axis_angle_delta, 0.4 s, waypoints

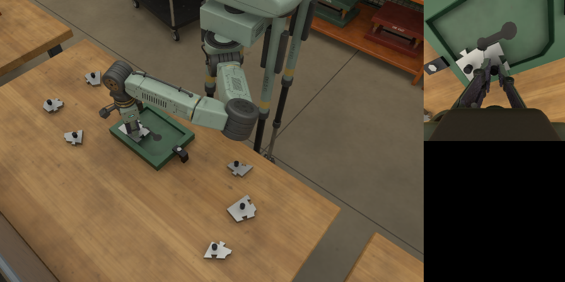R 604 -113 59, 0 0 -100, 50 87 0, 14. Base. Camera 1048 508 963, -49 -34 -80, -56 83 0

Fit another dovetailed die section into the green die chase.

position: 0.0 0.0 -0.8; rotation: 0.84 -0.33 -0.43 0.1; gripper: 0.1
